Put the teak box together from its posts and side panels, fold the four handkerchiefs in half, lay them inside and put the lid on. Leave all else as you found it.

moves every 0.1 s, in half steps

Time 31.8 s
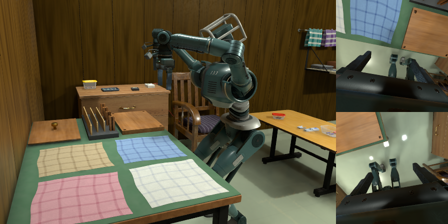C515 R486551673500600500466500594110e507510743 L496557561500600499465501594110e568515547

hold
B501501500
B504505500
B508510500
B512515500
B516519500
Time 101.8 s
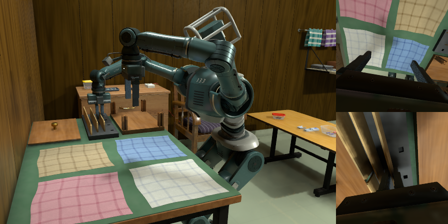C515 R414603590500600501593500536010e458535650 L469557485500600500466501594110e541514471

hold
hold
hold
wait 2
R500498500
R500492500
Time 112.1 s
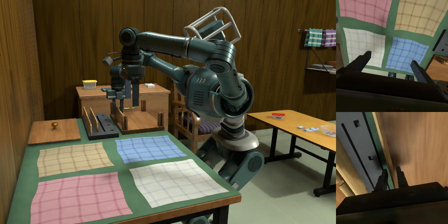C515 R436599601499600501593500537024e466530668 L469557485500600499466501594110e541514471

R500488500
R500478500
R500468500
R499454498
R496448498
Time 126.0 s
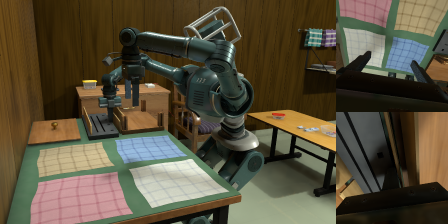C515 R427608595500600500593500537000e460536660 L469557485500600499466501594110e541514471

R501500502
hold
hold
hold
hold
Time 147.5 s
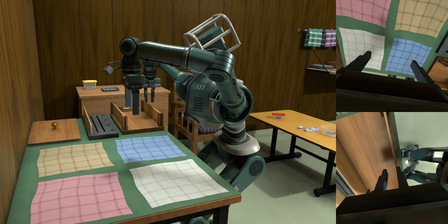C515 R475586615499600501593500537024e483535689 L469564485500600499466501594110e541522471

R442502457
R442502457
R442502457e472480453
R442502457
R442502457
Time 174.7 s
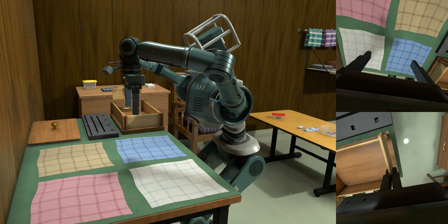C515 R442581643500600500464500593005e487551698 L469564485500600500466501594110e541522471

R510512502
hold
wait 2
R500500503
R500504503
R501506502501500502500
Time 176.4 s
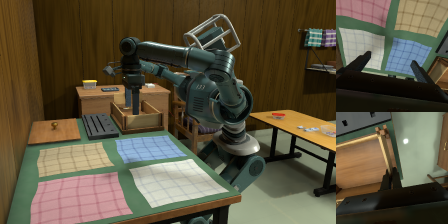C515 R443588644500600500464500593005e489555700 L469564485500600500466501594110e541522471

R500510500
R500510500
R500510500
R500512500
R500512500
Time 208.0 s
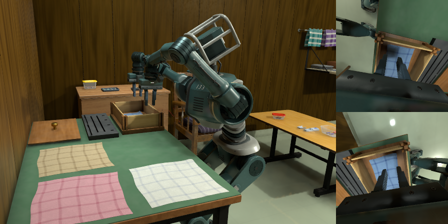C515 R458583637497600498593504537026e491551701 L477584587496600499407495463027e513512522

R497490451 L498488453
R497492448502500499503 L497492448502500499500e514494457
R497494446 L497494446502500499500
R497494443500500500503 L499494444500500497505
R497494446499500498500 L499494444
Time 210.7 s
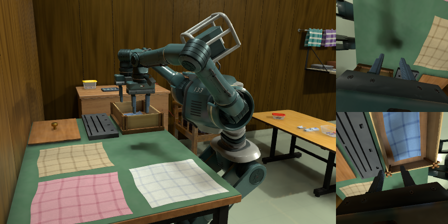C515 R451577577500600500593500537044e468528650 L471578527499600500407499463044e520514471

B520530501
B517526500
B513519500
B509512501
B504505501
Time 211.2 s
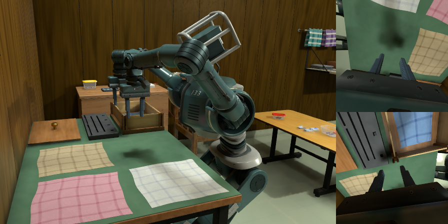C515 R447577562500600500593500537044e464528635 L467578512499600500407499463044e517514456

hold
hold
hold
hold
R497500497 L497500497
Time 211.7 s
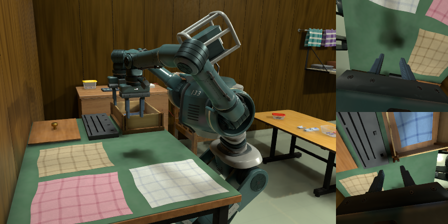C515 R447577562500600500593500538044e463528635 L468578512499600500407499463044e517514456

R494502492 L494502492
R487506484 L486506483
R480508478 L481508477
R472510469 L473508470
R467512462 L467510462
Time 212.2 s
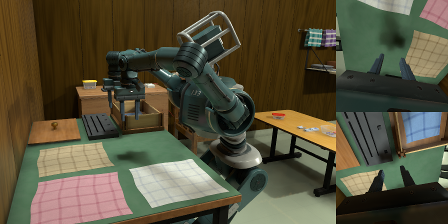C515 R443578557501600500593500537044e461528630 L463579507499600500407499463044e516516454

R462514456 L462512456
R458514454 L459514453500498500500
R457514453501498502500 L458514452
R457514453e483500444 L457514450e491516492
R458514452e486502444 L458514452e489516496
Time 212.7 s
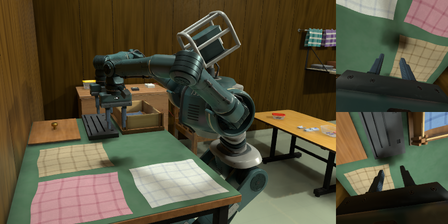C515 R432582544500600500592499538044e455529615 L453583494500600500408500462044e513522450

R459514453e486508444 L458512454e487518497
R459514453e486512444 L457512453
R457514453e487514443 L458514452
R457516453 L458516454500498500500
R458520457 L458520457
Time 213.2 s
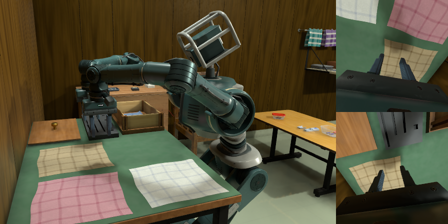C515 R419586530501600500592499538044e451532599 L440587480500600500408500461044e509527449

R458528467498498501500 L457528466
R458538477 L457536476
R458544483 L458544483
R458548483 L456546484
R457548486 L457548486
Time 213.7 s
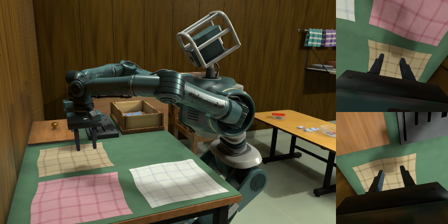C515 R408598524501600500592500539044e449541588 L429598474500600500408500461044e501536453

R460548489501500502500 L459548487
R467546491 L466546489
R474544490 L472544491
R483540495 L483538495
R493532498 L493530498
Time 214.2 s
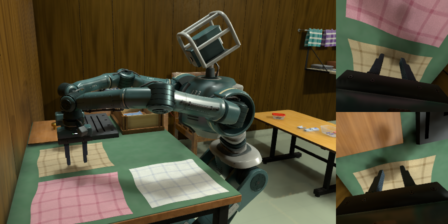C515 R401609522500600500592500539044e448550580 L422610471500600500408500461044e495545457

R497522500 L499522498
R499514498 L499514498
hold
L500502500
hold
hold
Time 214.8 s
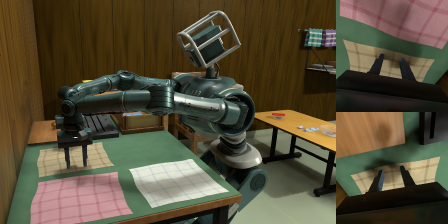C515 R401612521500600500592500539044e448552580 L421613471500600500408500461044e494547457

hold
R500502500 L500502500
R500508500 L500508500
R500512500 L500512500
R500510500 L500510500
R500508500 L500506500
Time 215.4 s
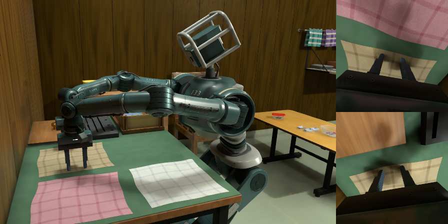C515 R401613521500600500592500539044e448553580 L421615471500600500408500461044e494548457

R500508500 L500506500
L500508500
hold
L500510500
R500510500
L500508500
hold
R500508500500500500494 L500508500500500500495
hold
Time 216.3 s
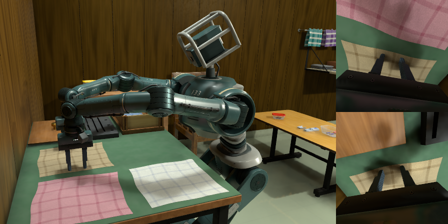C515 R401613521500600500592500539040e448553580 L422615471500600500408500461040e494548457

hold
hold
R499508498500500500496 L499508498500500500495
hold
hold
hold
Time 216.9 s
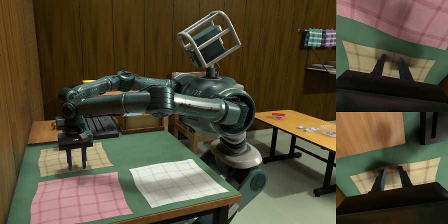C515 R401613521500600500592500539036e448553580 L422615471500600500408500461035e494548456

R497508500500500500495 L499506498500500500496
hold
L499508498
hold
R500510500500500500496 L499508498500500500495
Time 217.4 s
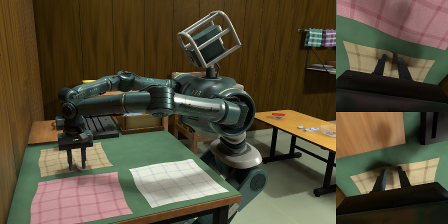C515 R401613521500600500592500539028e448553580 L422615471500600500408500461028e494548456

hold
R497508500
hold
R497508500500500500495 L499508498500500500495
hold
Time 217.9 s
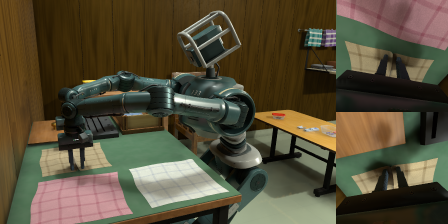C515 R401613521500600500592500539023e448553580 L422615471500600500408500461023e494548456

hold
hold
R500510500500500500496 L497508500500500500496
hold
R497508500 L499508498
hold
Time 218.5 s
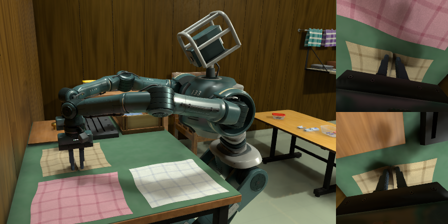C515 R401613521500600500592500539020e447553580 L422615471500600500408500461020e494548456

R497508500500500500495 L499508498500502500495
hold
hold
R500510500
R500510500500500500495 L499508498500500500496
hold
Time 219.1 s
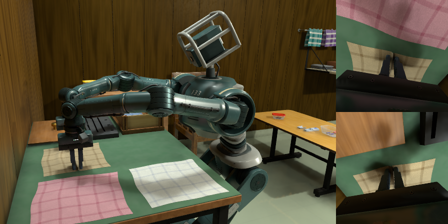C515 R401613521500600500592500539011e447553580 L422615471500600500408500461012e494548456

R497508500
hold
R497508500500500500497 L499508498500500500497
L499508498500500500497
hold
R497510500
R497510500500500500497 L499510498500500500497
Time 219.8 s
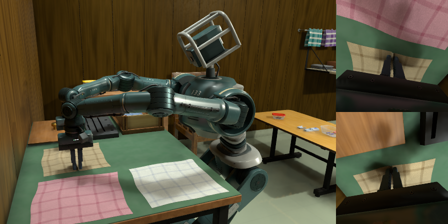C515 R401613521500600500592500539007e447553580 L422615471500600500408500461009e494548456

R497508500
R497508500502500499505 L499508498502500499505
hold
R497510500500500500495 L499510498500500500495
hold
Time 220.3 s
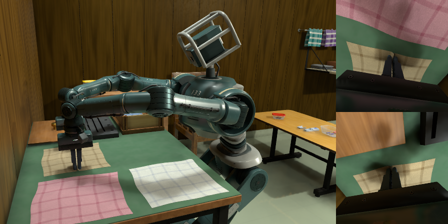C515 R401613521500600500592500539003e448553580 L422615471500600500408500461002e494548456

L499508498
hold
R498508501
hold
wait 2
R500504500 L499504498
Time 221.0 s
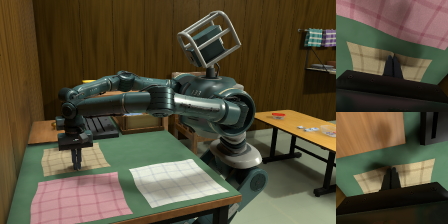C515 R401613521500600500592500539002e447553580 L422615471499600500408500461002e494548456

R500498500 L500500500
R500488500 L500488500
R503474500 L503476500
R504464502 L504466502
R504462502 L505462503
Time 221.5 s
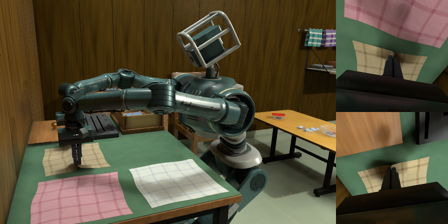C515 R402608522500600500592500539002e448550581 L422609472499600500408500461002e495546456

R504462502 L505460503
R507460502 L507460502
R507462502 L507462502
R507462502 L508462504
R510462502 L511462504
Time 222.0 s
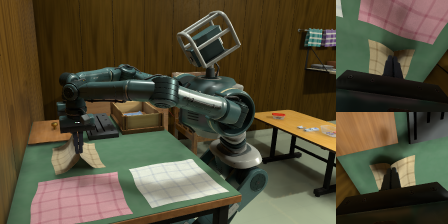C515 R403597522500600500592500539002e449545582 L424599472499600500408500461002e497541456

R513462503 L513462503
R514464504 L513464503
R512464506 L511462504
R512462506 L512462506499500498500
R511462504 L514462504
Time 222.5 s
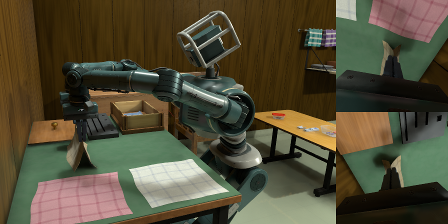C515 R407587523500600500592500539002e450539584 L427588473500600500408500461002e500535455

R513462503 L514464504
R513464503 L512464506
R511466504 L512466506
R511472504 L510472502
R507480502 L506482501
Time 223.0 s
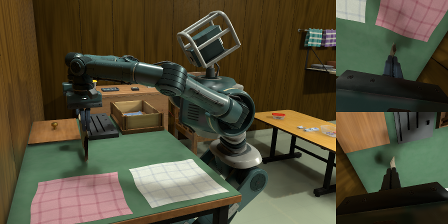C515 R410578524500600500592500539002e452535586 L430580475500600500408500461002e502531455

R504488502 L503488500
L501494502
hold
hold
hold
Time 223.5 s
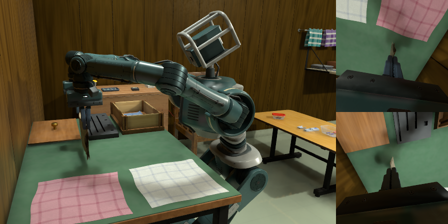C515 R410577525500600500592500539002e452534586 L431578475500600500408500461002e503530455

hold
hold
hold
hold
hold
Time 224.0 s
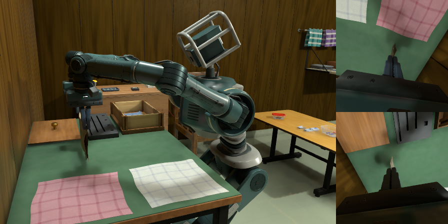C515 R410577525500600500592500539002e452534586 L431578475500600500408500461002e503530455

B497496500
B493489500
R501498502 B488482500
B485476500
B482471500
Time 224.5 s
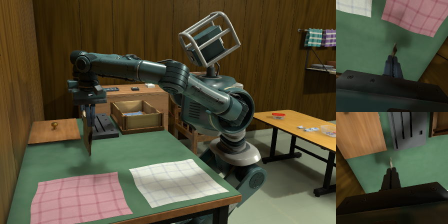C515 R412577534500600500592500539002e454534594 L433579484500600500408500461002e505530463

B479468500
B478467500
B478467501
B480469501
B482473500
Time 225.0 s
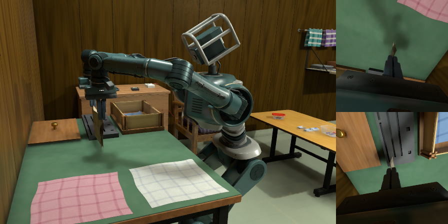C515 R417577554500600500592500540002e459534614 L438578505500600500408500461002e509530483

B486479500
B490485500
B495492500
hold
hold
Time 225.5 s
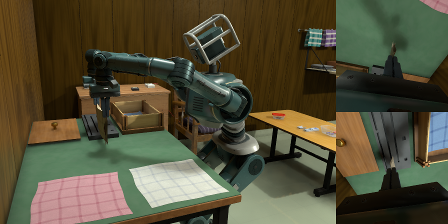C515 R419577561500600500592500540002e461534622 L439578511500600500408500461002e511530492

hold
hold
hold
R503498500 L503498500
R507494502 L507494502
